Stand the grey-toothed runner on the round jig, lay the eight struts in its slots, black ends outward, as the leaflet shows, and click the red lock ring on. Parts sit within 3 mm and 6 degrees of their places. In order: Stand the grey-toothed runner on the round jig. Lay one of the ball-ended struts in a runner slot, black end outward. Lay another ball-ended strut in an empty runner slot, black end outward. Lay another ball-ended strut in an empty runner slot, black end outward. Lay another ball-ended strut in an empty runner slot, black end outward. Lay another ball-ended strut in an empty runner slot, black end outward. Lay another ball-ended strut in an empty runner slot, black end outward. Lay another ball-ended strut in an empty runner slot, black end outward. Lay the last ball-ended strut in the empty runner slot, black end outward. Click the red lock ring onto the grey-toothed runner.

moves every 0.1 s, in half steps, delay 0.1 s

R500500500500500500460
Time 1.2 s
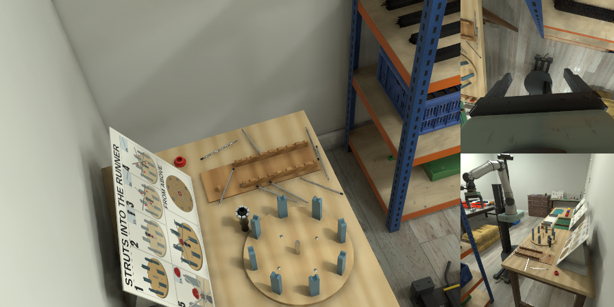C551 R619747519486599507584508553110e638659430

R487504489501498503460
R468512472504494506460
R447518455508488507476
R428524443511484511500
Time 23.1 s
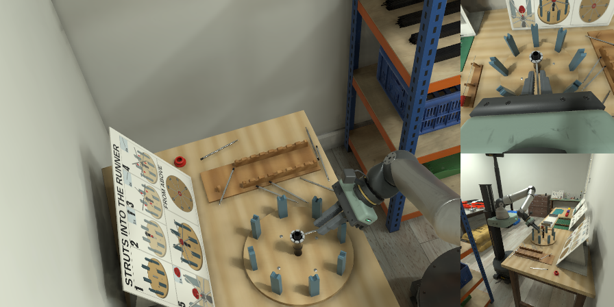C551 R516800434424562479474500597011e586717373

R468456548499496502500
R453480574500494500500e428500562
R450506583500494500500e411526572
R446522586500492500500e408538580
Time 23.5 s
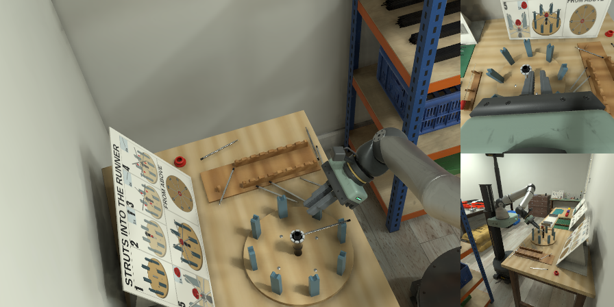C551 R509791444424561477471500596011e579713381

R446526586500492500500e415542584
R446526586499494502500e425544584
R446526586499494502500e435544588
R446528586499492502500e443538594
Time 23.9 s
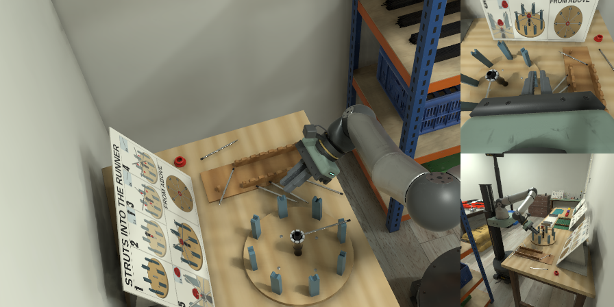C551 R497796463425561473466501594011e560722399

R446526586502492501500e451538595
R446526586502494501500e459542591
R446526586499494502500e466546592
R446526588499494502500e472546597
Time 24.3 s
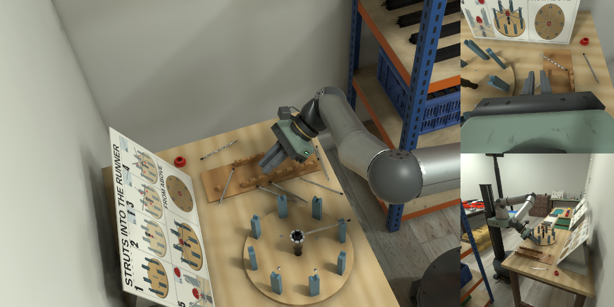C551 R484802482427561468460500592011e548731420

R446526586499494502500e480544598
R447526584499494502500e488542601
R447526584502494501500e495540605
R450524577502494501500e503540596
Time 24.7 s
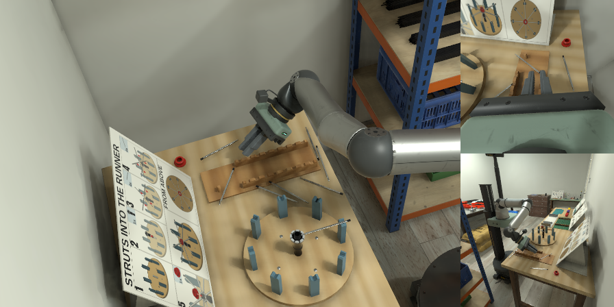C551 R472808501429560464455501589011e543741443

R457522565499496502500e508538587
R470518548499498502500e508532566
R482514529
R489508511502500501500
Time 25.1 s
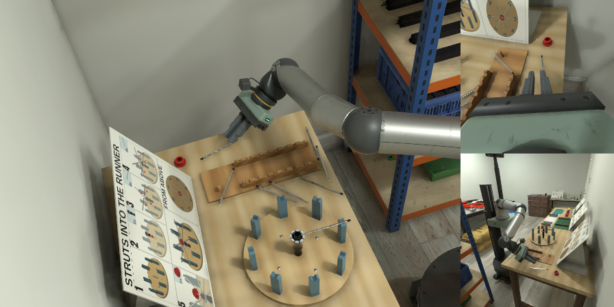C551 R463813516430560461452501588011e544750462

R493506506
hold
hold
hold
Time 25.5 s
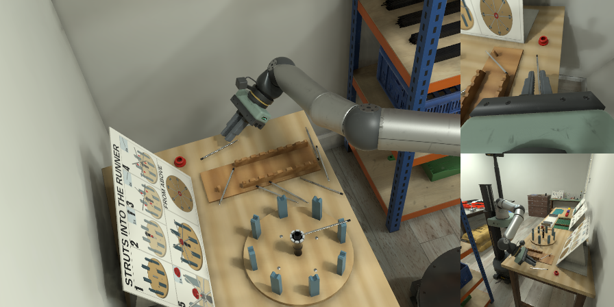C551 R462815517430560461452500588011e545751465

R500500500
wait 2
R490514494
R480528490500498500500
R480532490
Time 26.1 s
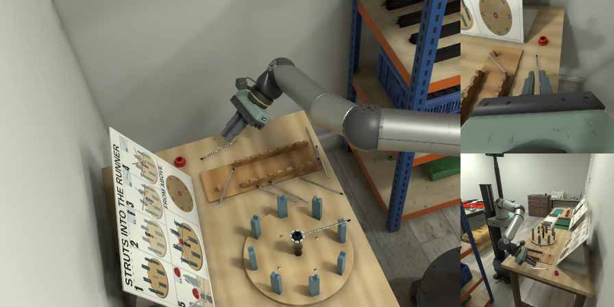C551 R461816517430560461452500588011e545752465

R485526494
R491518496
R496514499
R500508500
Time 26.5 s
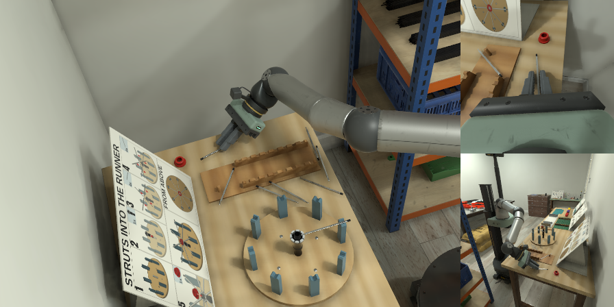C551 R457822515430560461451500587011e545756468

hold
R500504500500500500500
R500504500500500500489
hold
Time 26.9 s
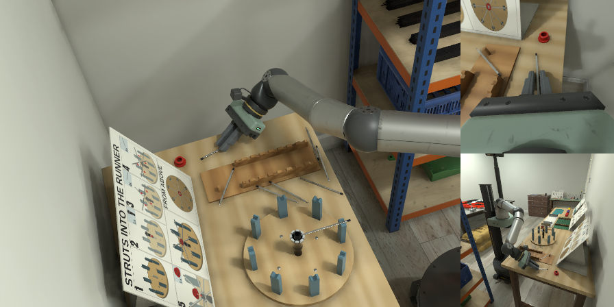C551 R457822515430559460451500587010e546756468

hold
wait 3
R504486484e493490474
R511466468500502500500e487470447
R517454442500504500500e484456416
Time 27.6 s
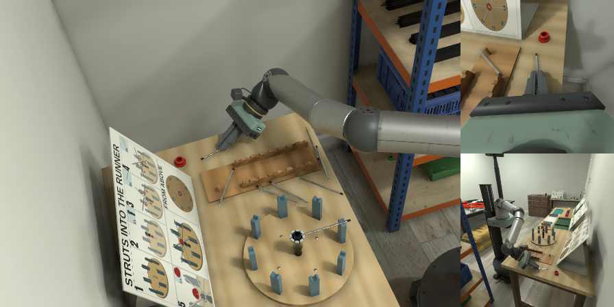C551 R458821514430559460451500587003e545756466

R524456423500506500500e488450396
R527462412500508500500e496446386
R530466409501506498500e504448394
R528466408501506498500e511452397
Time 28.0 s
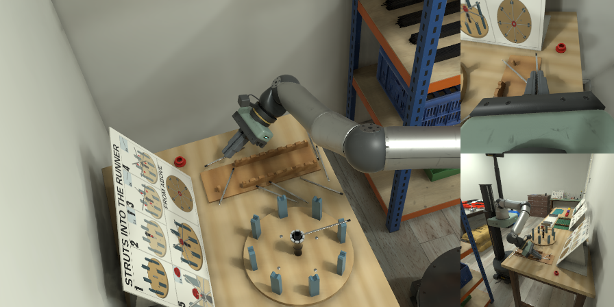C551 R463812499427559464456500590003e543745444

R528468408498506499500e519456398
R528468408498506499500e525456405
R530470409500506500500e532458403
R528470408500508500500e540456404
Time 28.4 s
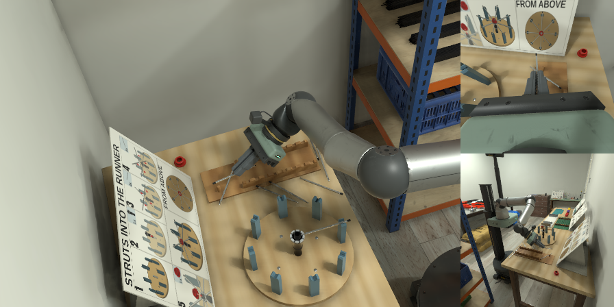C551 R470805479426559468460500592003e547734422

R527470410500508500500e545460408
R529468410500506500500e552460413
R530470409500506500500e559458418
R528472408500508500500e564462420
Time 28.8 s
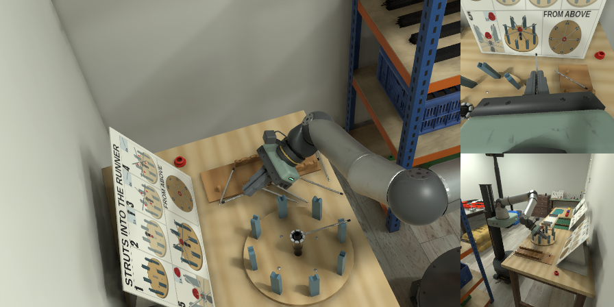C551 R476798458424559472465500594003e557725401

R528474408500508500500e570464422
R529478410500506500500e571468429
R528488414500506500500e571476436
R523504427500506500500e557494449
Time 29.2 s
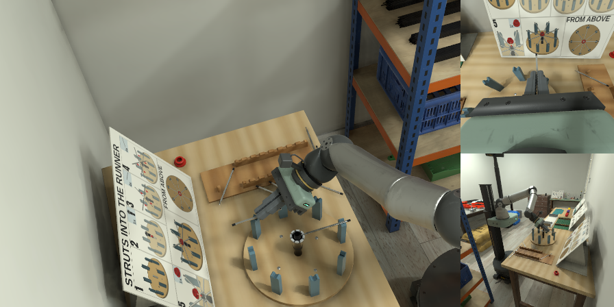C551 R483792438423559476471500596003e573717384

R517520446500504500500e539506462
R507524471e517512479
R502520490e501514492
R500514500e496510499
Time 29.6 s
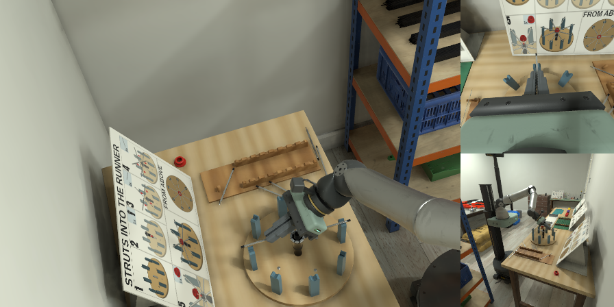C551 R487795426422559479474500597003e582717376

Re498504499
R500502500
hold
hold
hold
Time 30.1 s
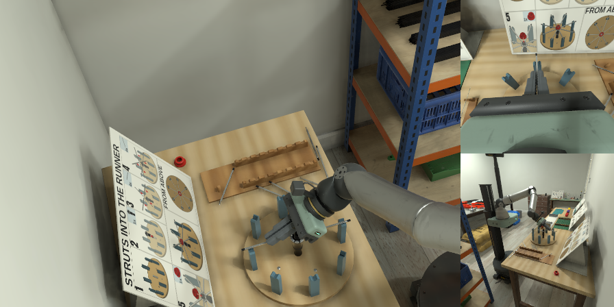C551 R487797426422559479474500596003e582719376

hold
R503510499501500498500
R504520500
R502520501
R502512501498500499500
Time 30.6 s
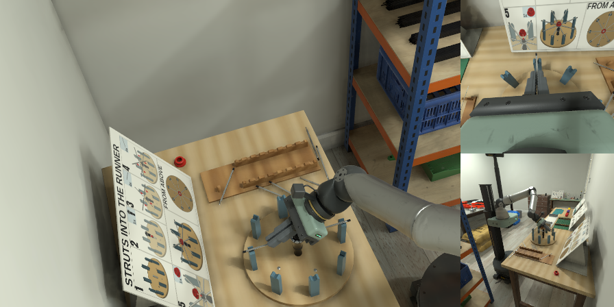C551 R488799426422559479474500596003e581720375

R500506500
hold
R500502500
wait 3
R500502500500500500514
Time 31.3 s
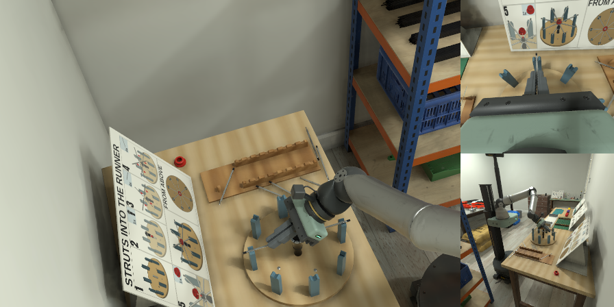C551 R488800426422559478474501596003e580721376

R500502500500500500508
hold
hold
R500488504501502498500
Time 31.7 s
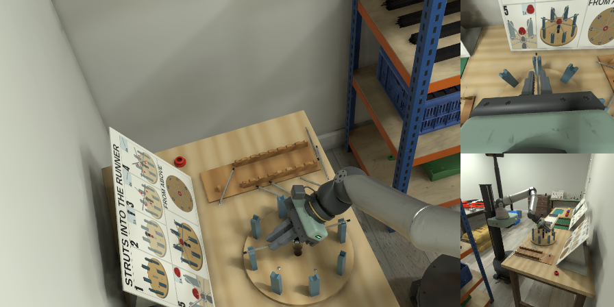C551 R488801426422559478474501596011e580721376

R501470513500506494500e509472506
R501466524499510487500e504460517
R502476539497516480500e498450527
R503486551497520475500e492450536
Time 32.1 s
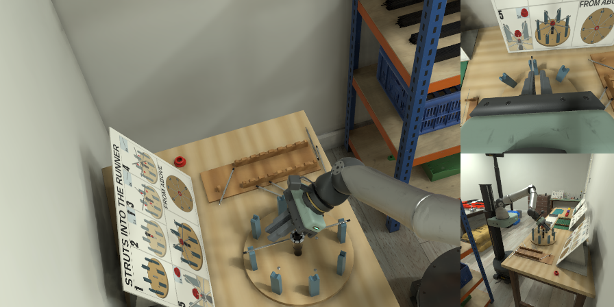C551 R488795430426565483479503598011e581715377

R504492555496522473500e487460538
R504498555496522473500
R505502553498522473500
R505502552498522473500
